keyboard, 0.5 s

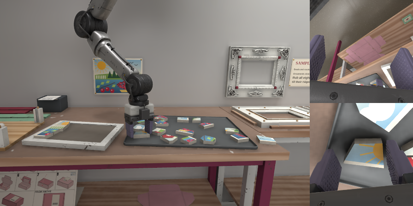R -54 266 727, 0 100 1, 84 0 54, 65. L -257 16 270, 0 100 0, -70 0 71, 94. Base. Camera 292, 0 21 98, 100 -1 0

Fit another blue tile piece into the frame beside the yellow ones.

R> x12
